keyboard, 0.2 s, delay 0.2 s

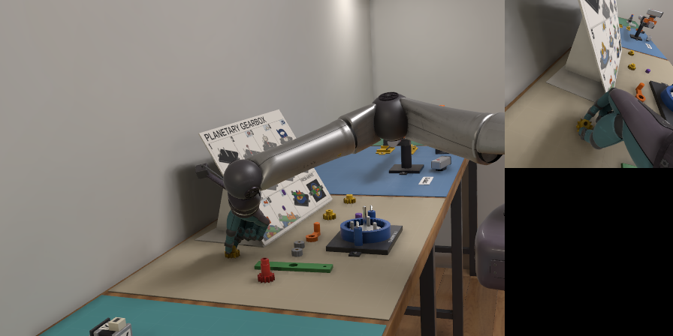R -78 442 1341, -38 91 19, 44 0 90, 6, tips 15 31 124, 16 60 125, 6 43 72, -10 40 64, -21 39 58. Camera 467, -2 20 98, 100 8 0

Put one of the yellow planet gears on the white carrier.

> r13 w1 x6 middle 0 0 -2 little 0 1 -2
